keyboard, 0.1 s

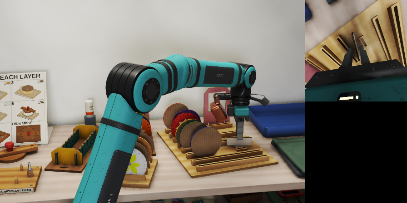R 295 659 1545, 0 100 0, -5 0 -100, 22. Camera 716, -1 32 95, 100 3 0

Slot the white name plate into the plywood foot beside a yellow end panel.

> f4
